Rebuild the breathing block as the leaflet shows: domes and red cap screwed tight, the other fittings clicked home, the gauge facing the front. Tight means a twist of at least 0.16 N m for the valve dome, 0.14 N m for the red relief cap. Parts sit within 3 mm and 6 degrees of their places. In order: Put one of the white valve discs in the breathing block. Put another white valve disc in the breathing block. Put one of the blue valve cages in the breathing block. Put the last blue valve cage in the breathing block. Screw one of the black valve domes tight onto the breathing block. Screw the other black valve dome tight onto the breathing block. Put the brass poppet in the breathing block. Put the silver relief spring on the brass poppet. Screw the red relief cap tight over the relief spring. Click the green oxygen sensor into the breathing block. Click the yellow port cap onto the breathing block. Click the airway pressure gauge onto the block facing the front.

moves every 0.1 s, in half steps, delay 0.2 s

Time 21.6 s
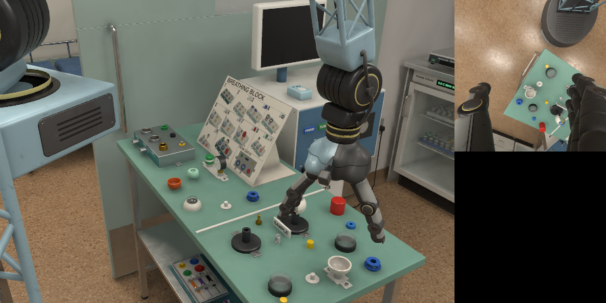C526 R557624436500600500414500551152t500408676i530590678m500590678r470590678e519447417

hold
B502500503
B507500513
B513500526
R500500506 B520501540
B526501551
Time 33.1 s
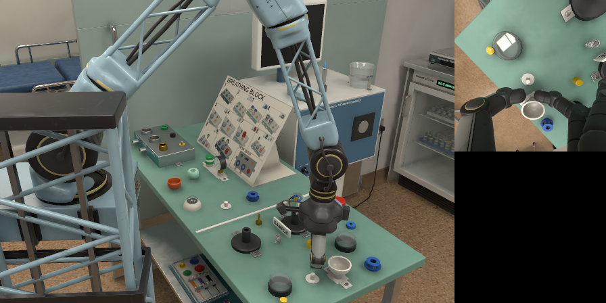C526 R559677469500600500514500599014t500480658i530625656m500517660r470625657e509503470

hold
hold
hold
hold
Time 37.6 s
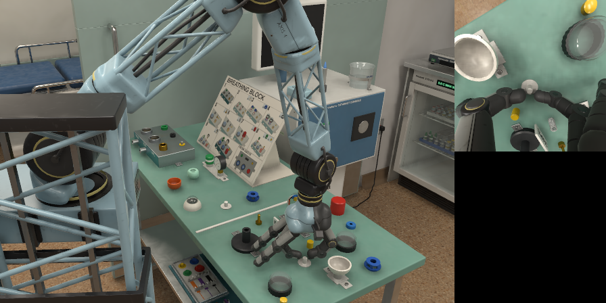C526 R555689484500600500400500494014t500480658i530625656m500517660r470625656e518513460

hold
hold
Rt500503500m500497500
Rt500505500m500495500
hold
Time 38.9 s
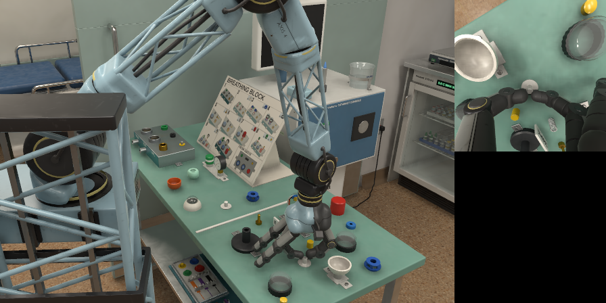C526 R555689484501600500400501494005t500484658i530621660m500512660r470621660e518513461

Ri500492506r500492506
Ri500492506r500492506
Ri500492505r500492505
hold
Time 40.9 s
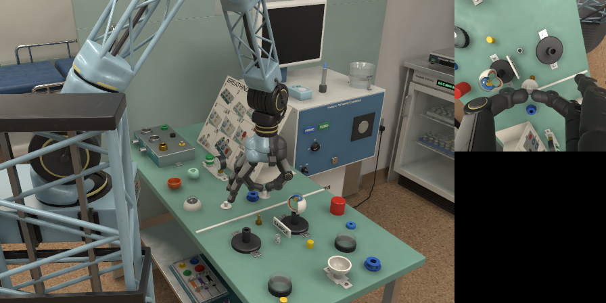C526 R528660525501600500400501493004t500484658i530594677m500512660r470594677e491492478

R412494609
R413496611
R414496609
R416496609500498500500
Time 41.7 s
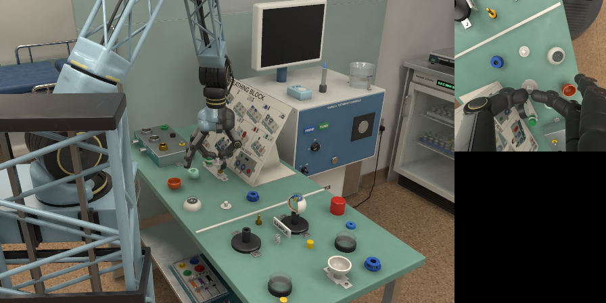C526 R495658566501600500400501492004t500484658i530594677m500512660r470594677e476492506

R419498614e462524568
R417498615e462526568
R417502611500498500500e466532568
R419502612e466536568
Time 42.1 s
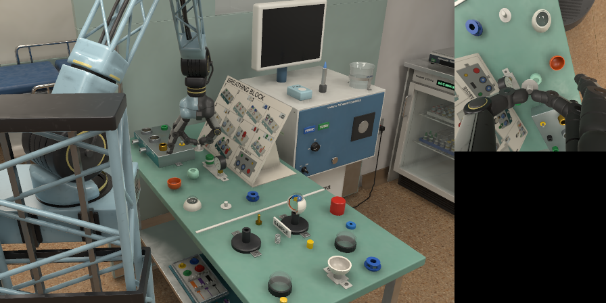C526 R477657592500600500400500491004t500484658i530594677m500512660r470594677e469496519

R419506612
R419508614
R419510612
R417512611502498500500
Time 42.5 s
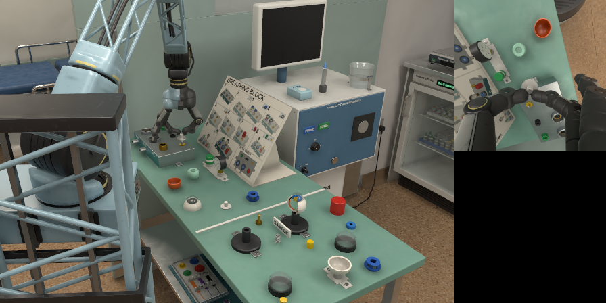C526 R460658614500600500400500490004t500484658i530594677m500512660r470594677e462503534

R417514611
R417516611
R418518609
R424518602
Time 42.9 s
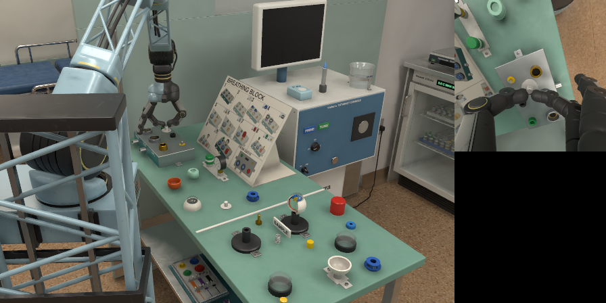C526 R443660637500600500401500490004t500484658i530594677m500512660r470594677e454514548

R433516592
R446512575
R457510560
R470506540
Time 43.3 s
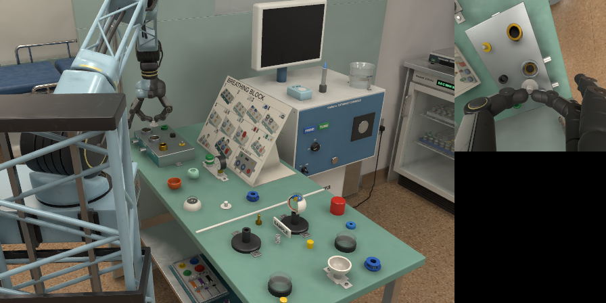C526 R428664657500600499401500489004t500484658i530594677m500512660r470594677e445528561

R482504527
R491502514
hold
R498500502
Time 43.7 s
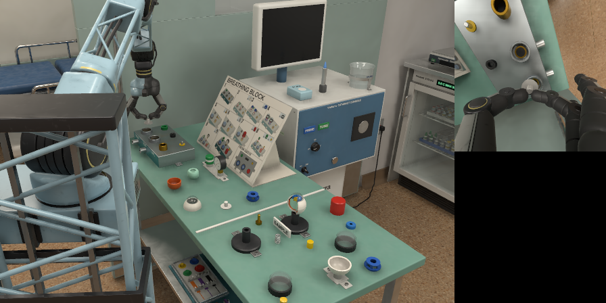C526 R423665664500600500401500490004t500484658i530594677m500512660r470594677e440536567

hold
R500500500
hold
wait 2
R496504504500498498500
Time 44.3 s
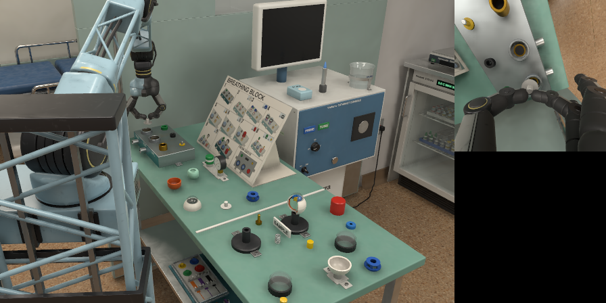C526 R422665665500600500401500489004t500484658i530594677m500512660r470594677e440537567

R492510508
R487516509500500496500
R487520509
R490522505
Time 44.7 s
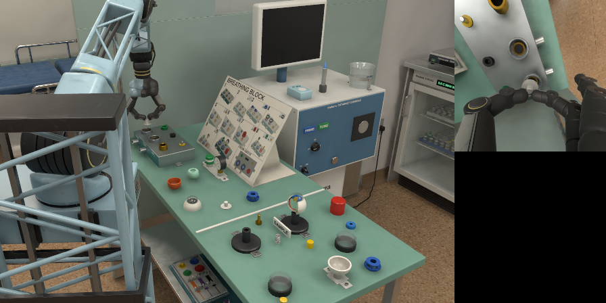C526 R421667666501600501401501489004t500484658i530594677m500512660r470594677e439537568

R496524504
R502524502
R502526500502500500500
R500522498
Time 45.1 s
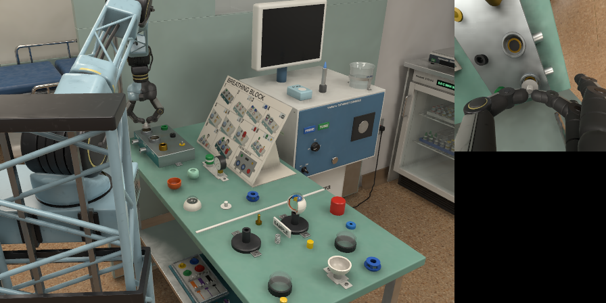C526 R420671667502600500401502489004t500484658i530594677m500512660r470594677e437541570

R500516500
R502510500
R502508500
R500504500
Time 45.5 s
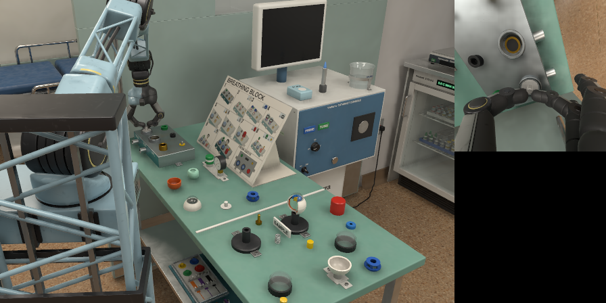C526 R420675667502600501401502489004t500484658i530594677m500512660r470594677e437543571

R500502500
hold
hold
hold
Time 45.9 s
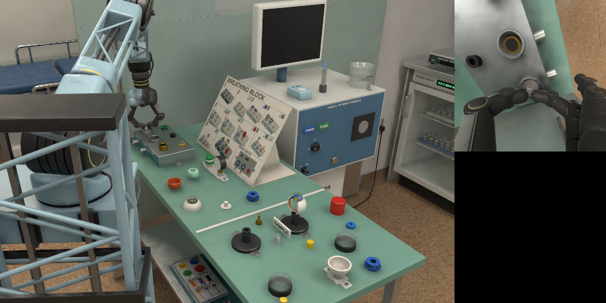C526 R420676667502600501401502489004t500484658i530594677m500512660r470594677e437544571

Rt500504498m500494497
R500498500t500500501m500499500
R500496500t500499500m500501500
hold
Rt500498500m500502500
Rt500496500i500513493m500505500r500513493
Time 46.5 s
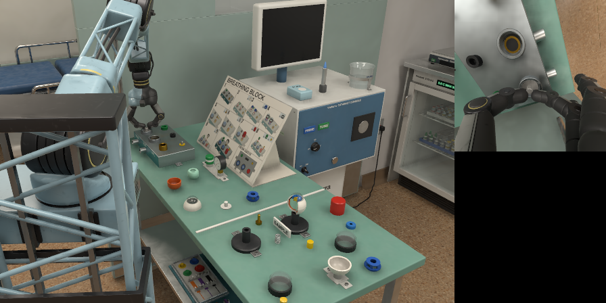C526 R420676667502600501401502489005t500484658i530594677m500512660r470594677e437544571

Ri500519490m500505500r500519490
Ri500523486r500523486
Ri500516489r500515489
R500494500i500511491r500511491
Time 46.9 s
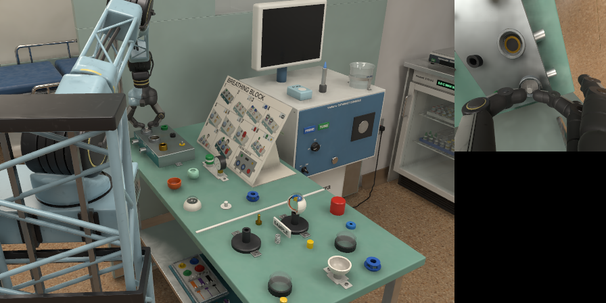C526 R420676667502600501401502489011t500481658i530604672m500516660r470604672e437544571

R500482498i500509492r500509492
R502466494
R509450486500502500500i500505496r500505496
R524446465500506500500i500505496r500505496
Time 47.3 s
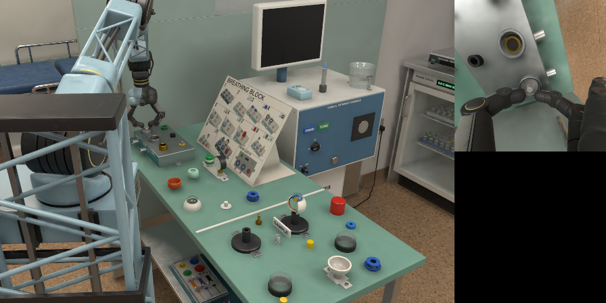C526 R420674667502600501401502489014t500480658i530620661m500517660r470619662e437543570

R541446440500512502500i500503497
R559454415500518502500r500501498
R572460400500524500500i500501499r500501499
R578468390498528500500i500503497r500502498
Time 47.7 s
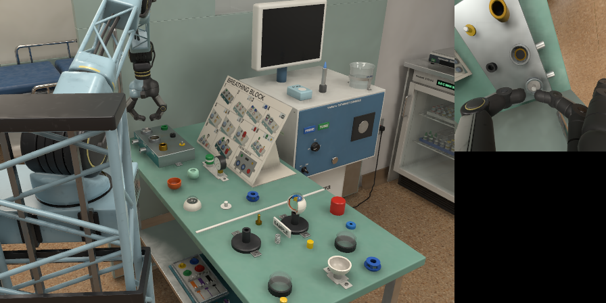C526 R424665661502600502400502493014t500480658i530624657m500518660r470624658e440532564

R579474386498532502500r500505496
R581482386498536502500r500504496
R581488384498538502500r500502498
R581494384496538500500
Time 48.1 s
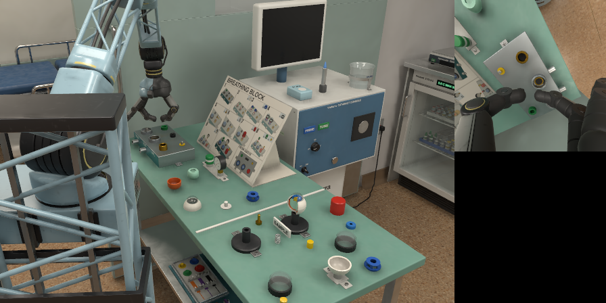C526 R439658640502600502401501512014t500480658i530623659m500517660r470623659e447514550

R581498384498540500500
R583504387498540500500
R581508386498540502500
R581514386498540502500
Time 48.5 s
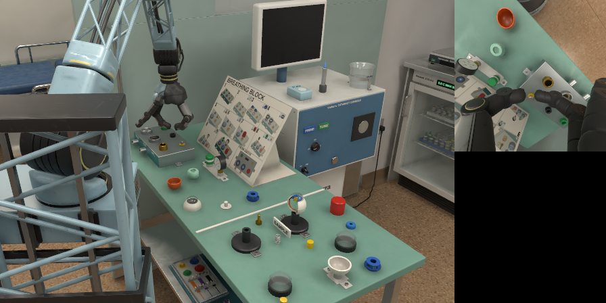C526 R456656617501600501407501538014t500480658i530622659m500518660r470625657e451502537

R581520386498540502500
R579528386498538500500
R577534388498536500500
R576540390498534500500
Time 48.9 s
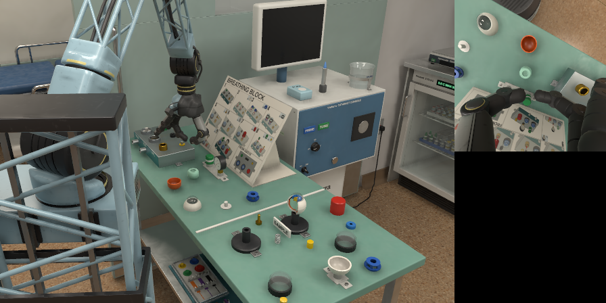C526 R472659594500600501422500562014t500480658i530622659m500518660r470625657e457496527

R578542392500532500500
R574546396500528500500
R566546406500522500500
R555542419498516500500
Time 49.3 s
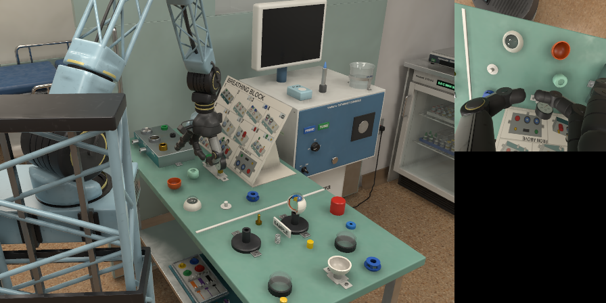C526 R488667572500600501439500579014t500480658i530622659m500518660r470625657e465496521

R544534436498510500500
R533526454
R522518467
R513510481
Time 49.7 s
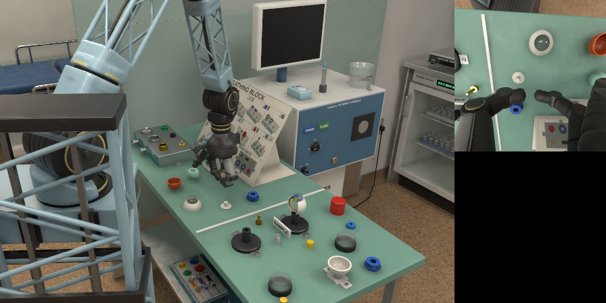C526 R500675556500600500449499586014t500480658i530622659m500518660r470625657e476499518

R507504490
hold
hold
hold
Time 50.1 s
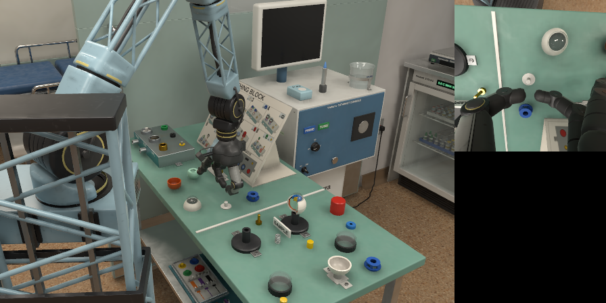C526 R503678551500600500450500586014t500480658i530622659m500518660r470625657e480500517

hold
R500506500
R502512498
R502518498500502498500
R502522498
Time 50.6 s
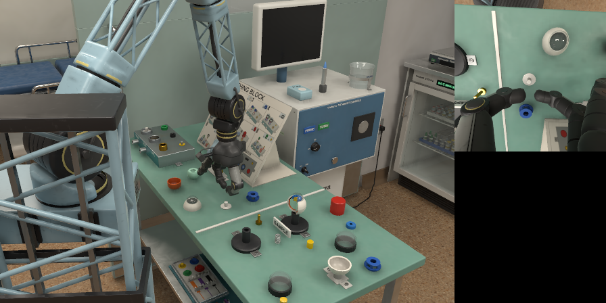C526 R503678551500600500450500586014t500480658i530622659m500518660r470625657e480501517

R500526500
R500528500
R500528500
R500526500
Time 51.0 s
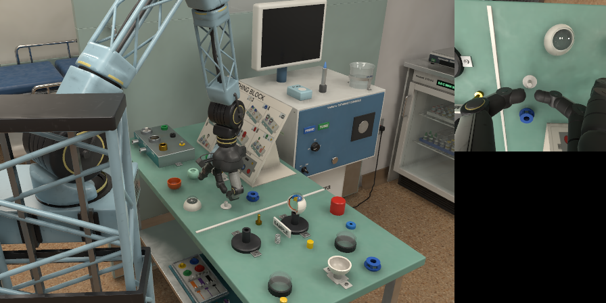C526 R504683550501600500450500587014t500480658i530622659m500518660r470625657e481504520

R500522500
R500518498
R500512500
R500506500
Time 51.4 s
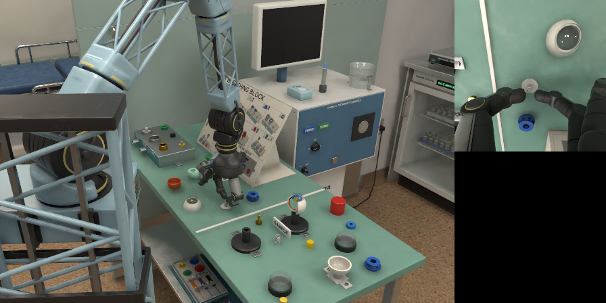C526 R503688550501600500450500587014t500480658i530622659m500518660r470625657e484508524

hold
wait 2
Rt500504500i500502498m500496500
Rt500505500m500495500
Rt500505500m500495500
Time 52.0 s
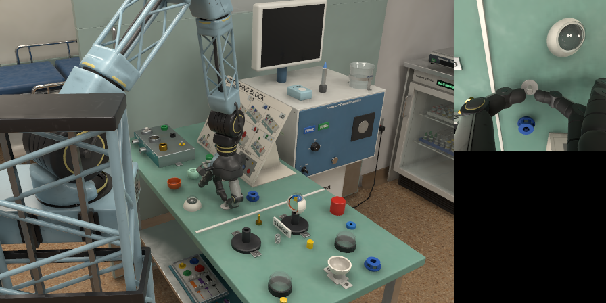C526 R503689550501600500450500587014t500480658i530622659m500517660r470625657e484509525

Rt500504500i500503497m500495500
Rt500504500m500495500
Rt500499499m500499499
Rt500502498i500502498m500495497r500497503
Rt500504496i500498501m500491494r500493506
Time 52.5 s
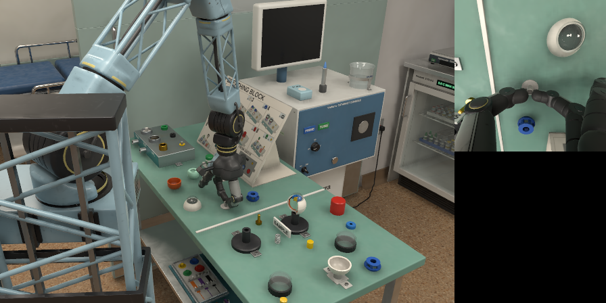C526 R503689550501600500450500587005t500485659i530621660m500512661r470625657e484509525

Rt500507496i500494505m500489494r500493506
Ri500493506r500493506
Ri500494504m500488494r500492506
Rt500508496i500495503r500492506
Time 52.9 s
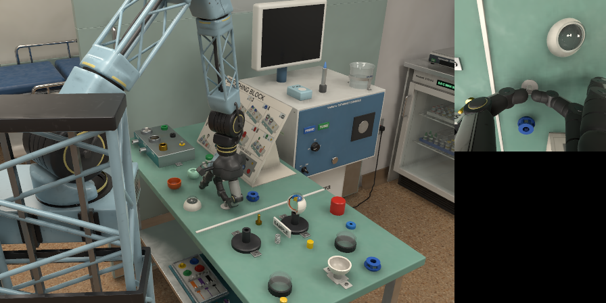C526 R503689550501600500450500587004t500484658i530616664m500512660r470620661e484509525

Ri500496503r500492506
Ri500493504r500492505
hold
R500498500i500497502r500497502
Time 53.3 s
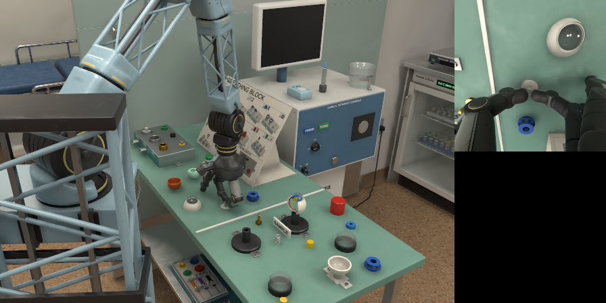C526 R503689550501600500450500587004t500484658i530610669m500512660r470611668e484509525

R500490500i500496502r500496502
R498476504
R489458513500496500500i500498501r500497501
R478446529500494500500i500498501r500497501
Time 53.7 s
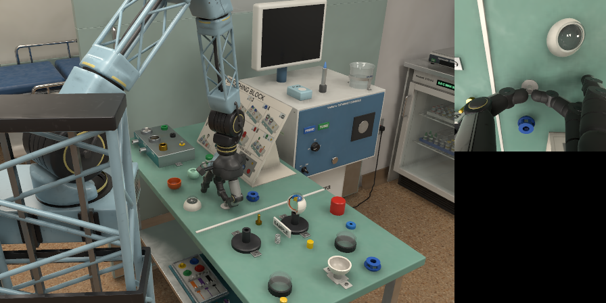C526 R504689550501600500450500587004t500484658i530605672m500512661r470606671e484508524

R461440552500488500500i500498501r500496502
R446440573500482500500r500495502
R433444592500474500500r500495502
R424450604500468500500
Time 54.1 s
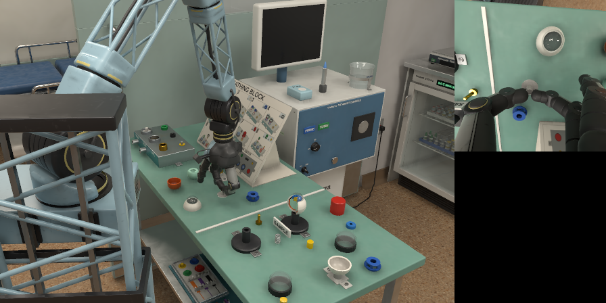C526 R499679556501600500447500585004t500484658i530600674m500512661r470601674e477502521

R419460612500464500500
R417470613500460500500i500498500r500499501
R415480615502458500500
R417484615502458500500e463518544
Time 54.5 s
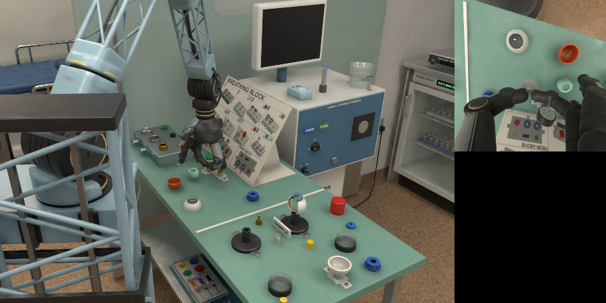C526 R485669575501600500430501572004t500484658i530599675m500512661r470596676e465497524

R415488615502458500500i500497501r500499500e467524548
R415492615500458500500e471530550
R415496615502458500500e475536553
R415500617502460502500
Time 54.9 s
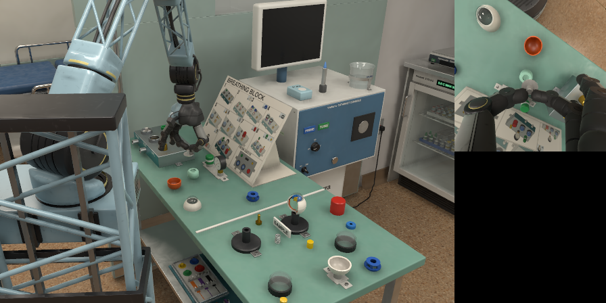C526 R468665598501600501412501548004t500484658i530597675m500512661r470595676e457501533

R413504617502464502500
R415508615502466500500
R422512606502472500500
R430514596502478500500
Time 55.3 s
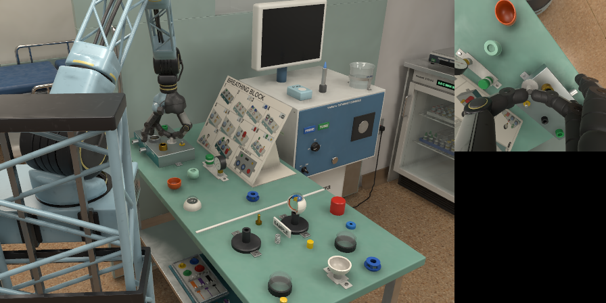C526 R450665622500600501403500522004t500484658i530595676m500512661r470594676e452509544

R443516579502486500500
R456514562502492500500
R470512540
R481508525
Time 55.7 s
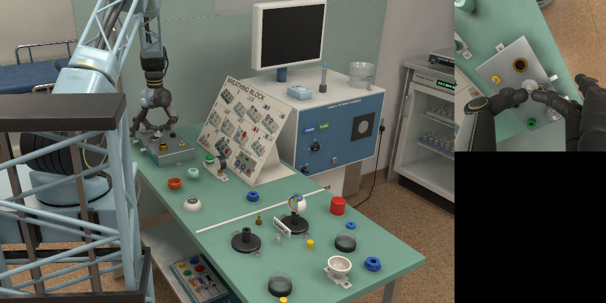C526 R436667641500600501400500506004t500484658i530595676m500512661r470594676e447521555

R491504514
R496502508
R498500502
hold
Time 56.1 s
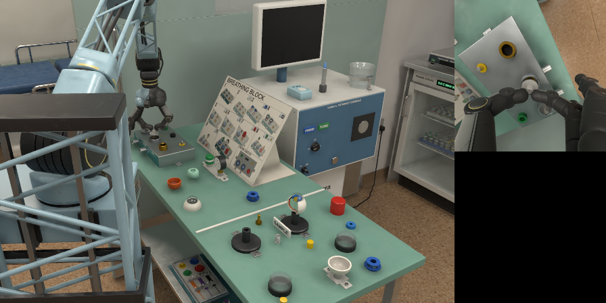C526 R431669648500600501400500505004t500484658i530595676m500512661r470594676e444525559

hold
hold
hold
R500506500
R500512500502500498500
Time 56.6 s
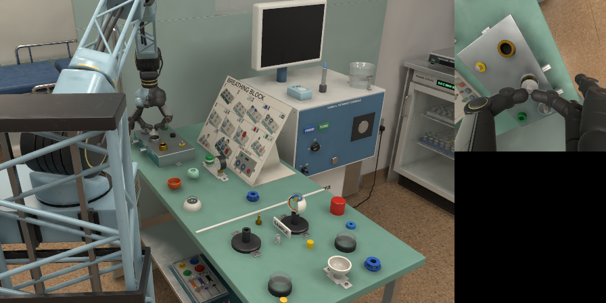C526 R431669648500600502400500505004t500484658i530595676m500512661r470594676e444525559

R502518500
R500520500
R502520500
R500520502
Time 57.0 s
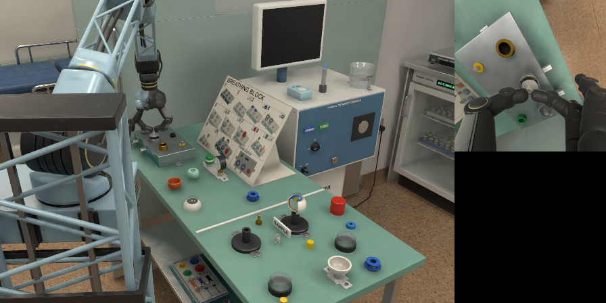C526 R431672648501600503400501505004t500484658i530595676m500512661r470594676e444526560

R500514500
R500510500
hold
R500502500
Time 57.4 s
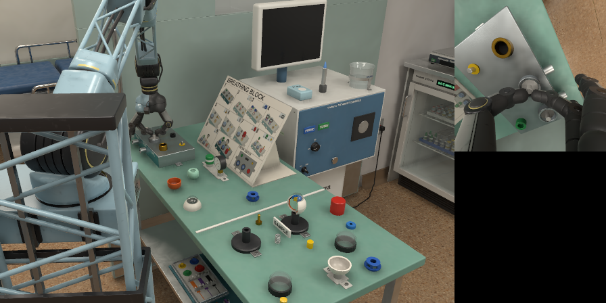C526 R431675648501600503400501505004t500484658i530595676m500512661r470594676e444528562

hold
R500500498
hold
hold
R500500500
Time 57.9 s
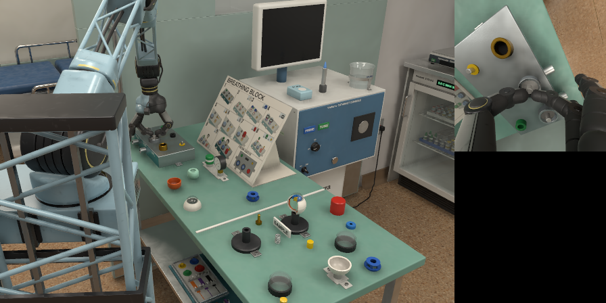C526 R431676648501600503400501505004t500484658i530595676m500512661r470594676e444529562

Rt500504498m500494497
R500498500t500499500m500499500
Rm500501500
R500496500t500499500
R500496500t500498500m500502500
R498492498t500496500i500512494m500505500r500513494
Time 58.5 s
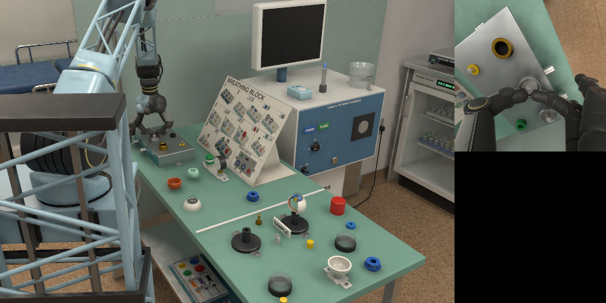C526 R431676648501600503400501505005t500484658i530595676m500512661r470594676e444529562

R498486498i500517491m500505500r500520489
R500478498i500521488r500523486
R500470500i500519487
R500464500t500500499i500513490r500512491
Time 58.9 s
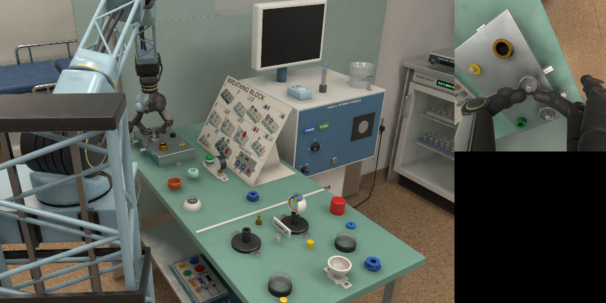C526 R431674648501600503400501505012t500481658i530607670m500516661r470608669e443527561

R500464500i500509493r500507494
R500474500
R500484500r500503497
hold
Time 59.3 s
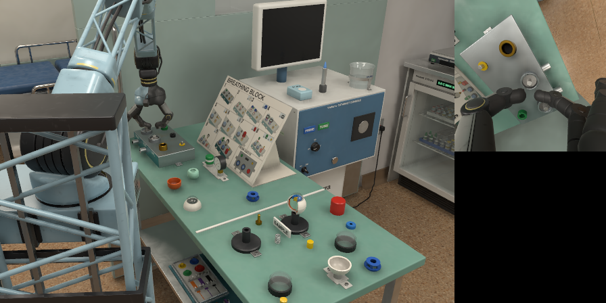C526 R431667648501600503400501505014t500480658i530623658m500517661r470622659e444524559

R500496500r500501499
hold
hold
Rt500497503i500499501m500503502r500499501
Rt500482515i500491507m500518513r500491508
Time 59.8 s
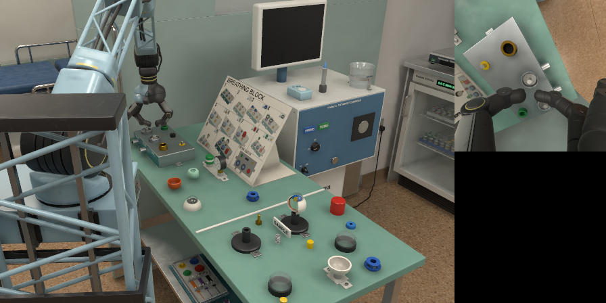C526 R431666648501600503400501505014t500480658i530624657m500517661r470624657e444523558

Rt500459521i500480514m500545520r500479515
Rt500441518i500471518m500560516r500470519
Rt500445507i500474514m500555505r500474514
Rt500460498r500484508
Rt500478495m500516497
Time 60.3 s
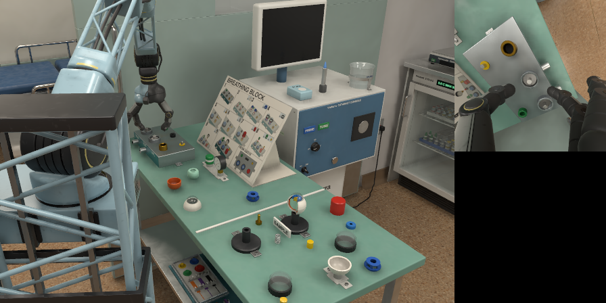C526 R431666648501600503400501505085t500448678i530607670m500556681r470607670e444523558

hold
hold
R506494492t500502499i500496500m500496499r500496500
R515486483t500506500i500492501m500492500r500493500
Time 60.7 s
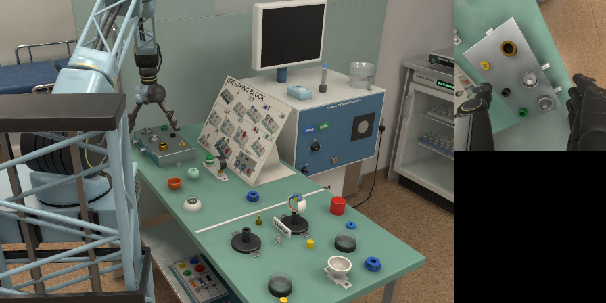C526 R431666648501600503400501505152t500409677i530591678m500590678r470591678e444523558

R530476470500504500500t500510500i500490500m500490500r500490500
R543468456500508500500t500510500i500489500m500490500r500490500
R557460443500514500500t500510500i500489500m500490500r500489500
R568452430500518502500t500508500i500489500m500489500r500489500
